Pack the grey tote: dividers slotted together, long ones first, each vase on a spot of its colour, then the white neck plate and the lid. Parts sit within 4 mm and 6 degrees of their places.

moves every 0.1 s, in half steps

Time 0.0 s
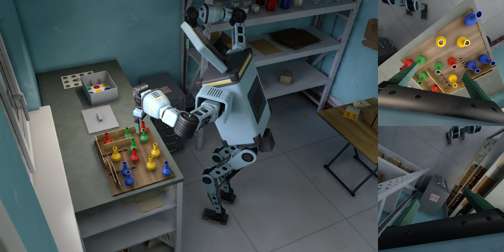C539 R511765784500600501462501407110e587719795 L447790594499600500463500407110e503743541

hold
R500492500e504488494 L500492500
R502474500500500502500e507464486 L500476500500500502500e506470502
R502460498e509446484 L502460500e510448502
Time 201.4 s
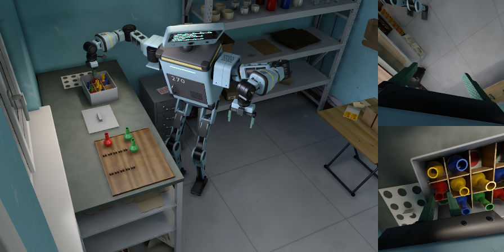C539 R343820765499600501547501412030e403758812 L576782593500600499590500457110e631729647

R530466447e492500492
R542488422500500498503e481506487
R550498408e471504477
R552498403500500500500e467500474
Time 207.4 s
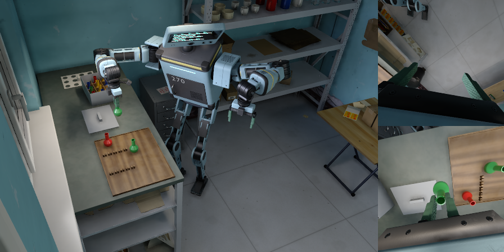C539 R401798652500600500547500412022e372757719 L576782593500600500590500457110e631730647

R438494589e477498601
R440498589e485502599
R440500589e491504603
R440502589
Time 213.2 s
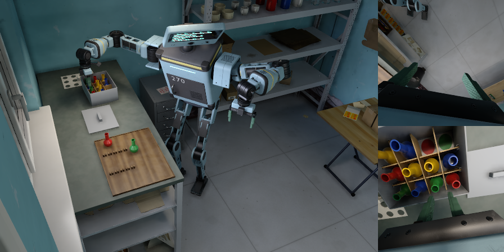C539 R343813724499600501547502412034e382760790 L576782593500600499590500457110e631729647

R545500396
R545500396
R543500398
R543500396
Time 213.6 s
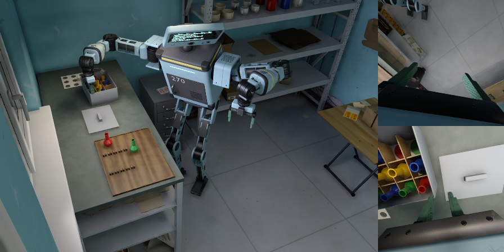C539 R353813701499600501547501412034e374760775 L576782593500600499590500457110e631730647

R545500396500500500503
R545500396
R545500398
R545498396
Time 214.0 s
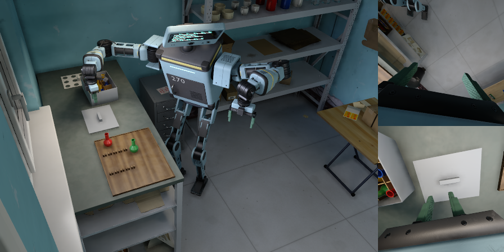C539 R362813681499600501547502412037e369761755 L576782593500600499590500457110e631730647

R545498396e493496402
R543500396
R543498398
R545498396
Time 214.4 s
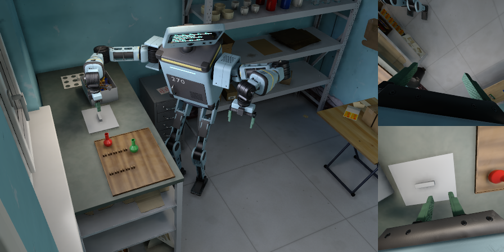C539 R371813659499600501547501412037e369761732 L576782593500600499590500457110e631730647

R545502396498500498503
R545500396
R545498398e539494396
R545498398e547492398
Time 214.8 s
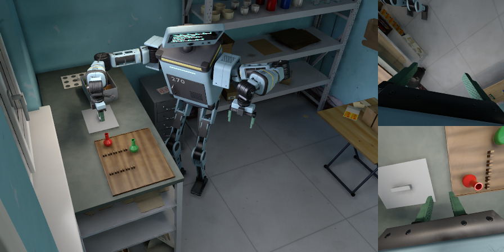C539 R382813633500600501547501411040e375761710 L576782593500600499590500457110e631730647

R543500400e554494403
R540508408
R531508428
R518518459
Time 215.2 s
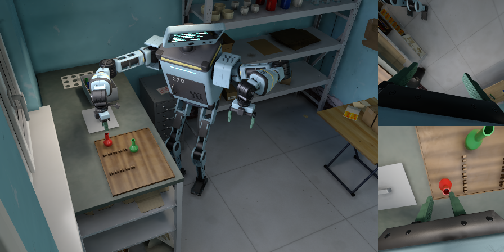C539 R391814614500600501547501412040e387761691 L576782592500600500590500457110e631730647

R505520484
hold
hold
hold
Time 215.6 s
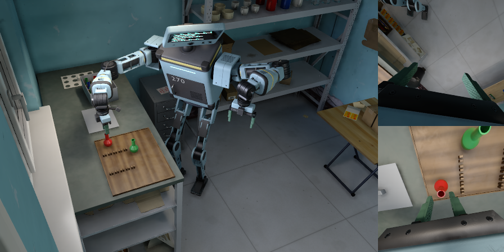C539 R391816612500600500547500412040e389762689 L576782593500600499590500457110e631730647

hold
R500510500
R498520500
R498530500
R500534498
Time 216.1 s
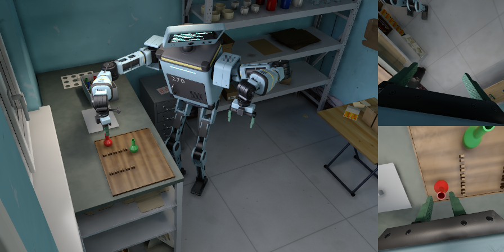C539 R391819612500600500547500412040e389764689 L576782593500600499590500457110e631730647

R500532498
R500522500
R500512500
R500506500
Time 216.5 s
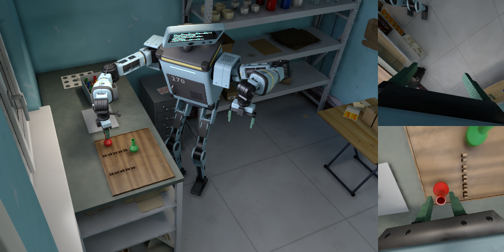C539 R391825612500600500547500412040e389766689 L576782593500600499590500457110e631730647

hold
R500500500500500500460
hold
hold
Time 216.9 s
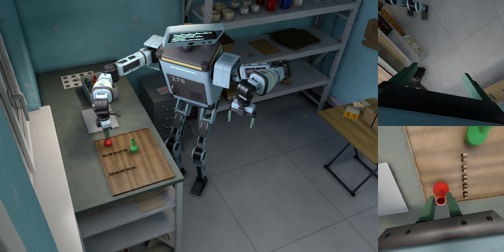C539 R391825612500600500547500412023e389767688 L576782593500600499590500457110e631730647

hold
hold
hold
R500488500
R500472502
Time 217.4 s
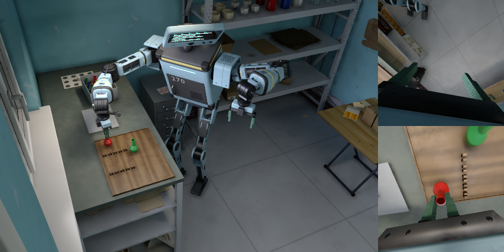C539 R391825612500600500547500412022e389766689 L576782593500600499590500457110e631730647

R498446506
R497426516e487460513
R496416536e472454535
R491420560
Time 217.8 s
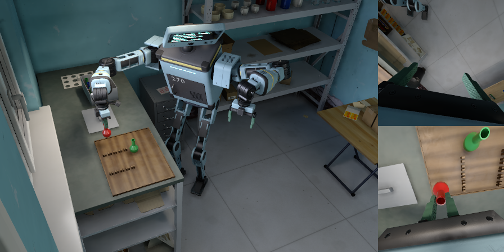C539 R391808617499600500547500412022e386759692 L576782592500600500590500457110e631730647

R486436581
R484450591
R485466599
R485478603
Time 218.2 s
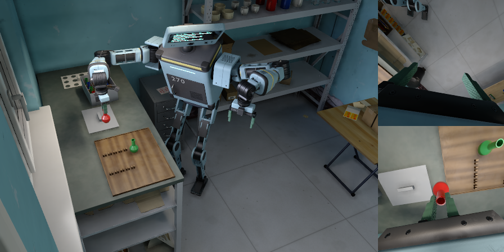C539 R387798637500600500546500411022e376755710 L576782593500600499590500457110e631730647

R483490607e465498600
R483496607e473498597
R483498607502500500500e479504601
R483500607e485508605
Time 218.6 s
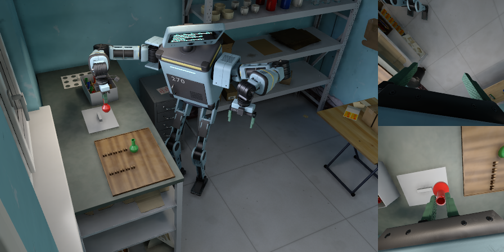C539 R384797660499600500546500411022e369755732 L576782593500600499590500457110e631730647

R483502607e493508602
R483502607e501504602
R481500605
R483502605
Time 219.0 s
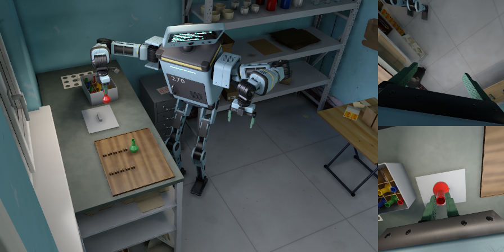C539 R380797680499600500547500411022e369757755 L576782593500600499590500457110e631730647

R483502605
R483500605
R483500607
R483500607
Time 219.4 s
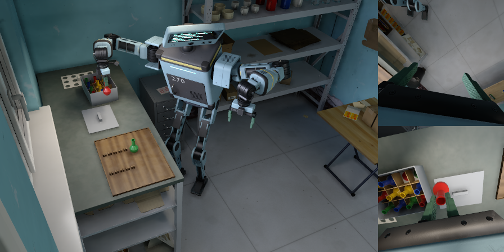C539 R377797703500600500547500411022e376759778 L576782593500600500590500457110e631730647

R483500605e552516594
R485500605
R485500603
R485502601e574486583
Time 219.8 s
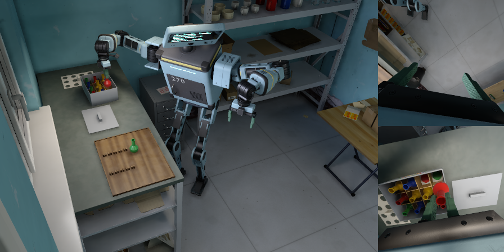C539 R373797726500600500547500411022e389762799 L576782593500600499590500457110e631730647

R484502593e576468575
R486502583e569462557
R491504560e552476538
R494504536
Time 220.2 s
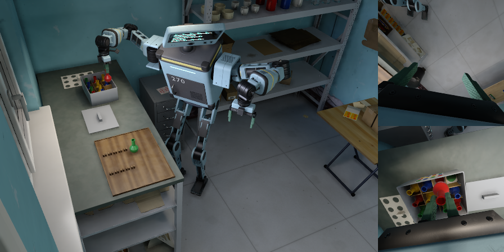C539 R370798745500600501547501412022e404756812 L576782593500600500590500457110e631730647

R497502516
hold
hold
hold
R500514496
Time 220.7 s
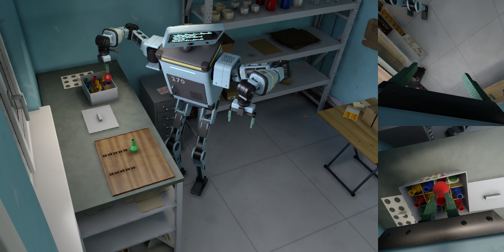C539 R370798746500600501547501411022e406756813 L576782593500600499590500457110e631730647

R498530496
R498554498
R500574498e502506502
R500582500e500508500
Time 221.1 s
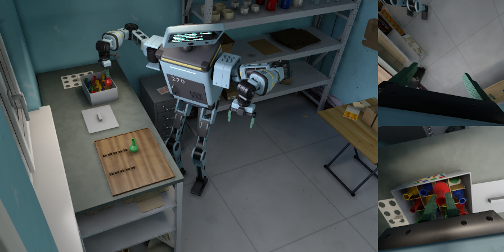C539 R370809745500600501547501412022e406756813 L576782593500600499590500457110e631730647

R500578500500500502500e498506498
R500560500e496504496
R500540500
R500526500
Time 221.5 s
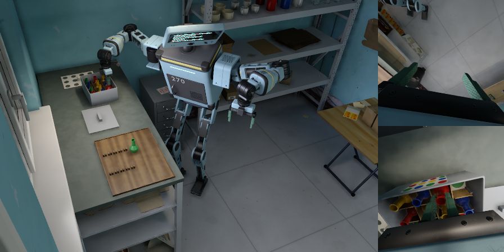C539 R370823745499600501547501412022e405757813 L576782593500600499590500457110e631730647

R500518500
R500510500
hold
hold
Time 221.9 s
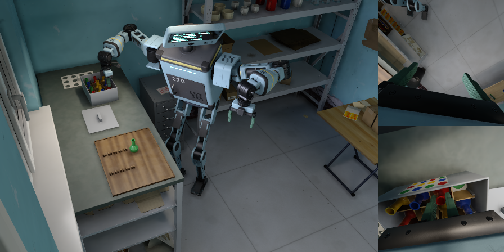C539 R370825745499600501547501412022e405757813 L576782593500600499590500457110e631730647

R500504500500500498510
R500504500500500498509
hold
hold
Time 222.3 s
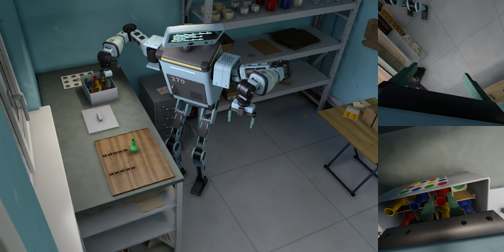C539 R370826745500600501547501412031e405757812 L576782593500600499590500457110e631730647

R500492500
R500478500
R502460498
R504440494e502502502
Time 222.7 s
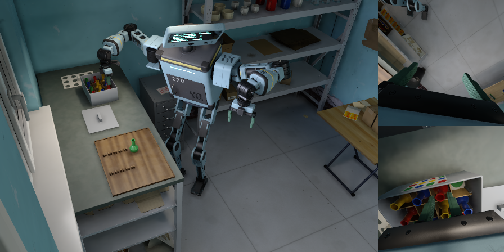C539 R370819745500600501547501412031e405756813 L576782593500600499590500457110e631730647

R513444473e486504491
R525466441e461504474
R534488414e438504451
R539496402e427506435
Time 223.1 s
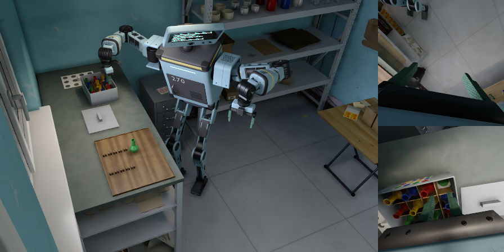C539 R375813734499600501547501412031e398757807 L576782593500600499590500457110e631730647

R543500398
R543500396
R543500396500500500503
R543500396
